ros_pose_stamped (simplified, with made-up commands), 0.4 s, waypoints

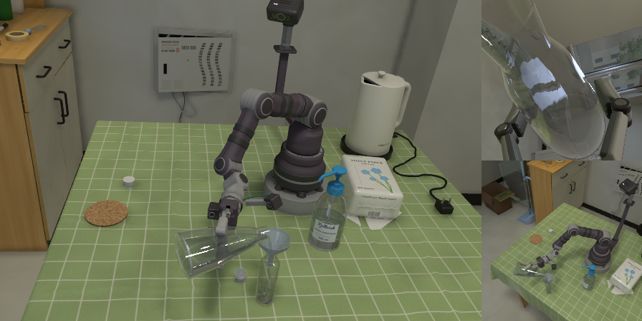R 239 398 177, 24 97 -1, 2 1 100, 62. Camera 310 964 680, -14 -85 -50, -99 11 9
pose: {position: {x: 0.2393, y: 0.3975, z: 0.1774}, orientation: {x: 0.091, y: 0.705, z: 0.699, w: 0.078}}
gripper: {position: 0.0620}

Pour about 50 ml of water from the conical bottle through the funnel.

pose: {position: {x: 0.2392, y: 0.3975, z: 0.1785}, orientation: {x: 0.087, y: 0.703, z: 0.701, w: 0.082}}
gripper: {position: 0.0532}
